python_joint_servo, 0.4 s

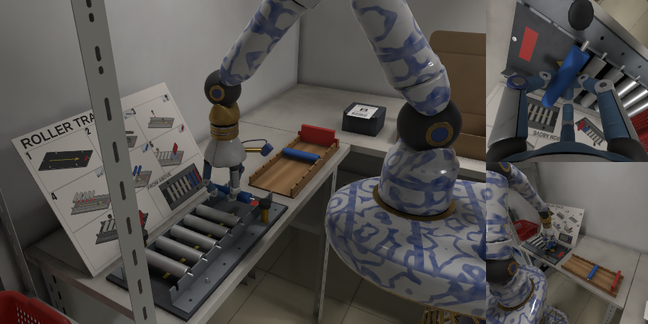R joints -15 25 -10 119 7 37 -75, 454 47 72, 0 0 -100, 25 97 0, 15, tips 0 -27 147, 7 7 142, -7 7 142. Torso joints 510. Base. Camera 186 778 562, 26 -85 -46, -96 -29 -2
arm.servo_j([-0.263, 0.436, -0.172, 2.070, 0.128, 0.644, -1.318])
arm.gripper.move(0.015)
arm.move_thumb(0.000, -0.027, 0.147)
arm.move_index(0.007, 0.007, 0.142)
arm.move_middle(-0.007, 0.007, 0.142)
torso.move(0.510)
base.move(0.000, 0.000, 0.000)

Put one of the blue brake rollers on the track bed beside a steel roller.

arm.servo_j([-0.292, 0.428, -0.183, 2.121, 0.114, 0.549, -1.282])
arm.gripper.move(0.000)
arm.move_thumb(0.000, 0.002, 0.132)
arm.move_index(0.005, -0.010, 0.136)
arm.move_middle(-0.005, -0.011, 0.136)
